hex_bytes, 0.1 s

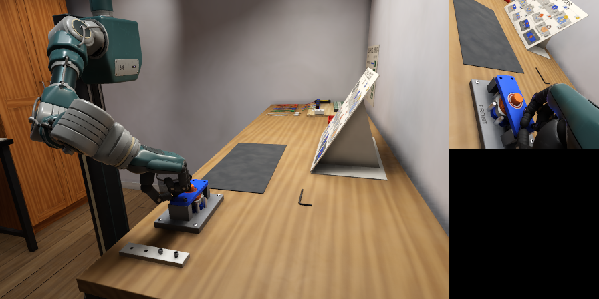R -116 262 525, 15 98 9, 87 -18 47, 0, tips 17 37 107, 20 54 109, 6 44 70, -10 41 63, -22 40 56. Base. Camera 318, -2 30 96, 100 6 0

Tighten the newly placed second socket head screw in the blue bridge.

800800800800800800FFE7FF7C980E7F1832812800800800800800800800800800800800800
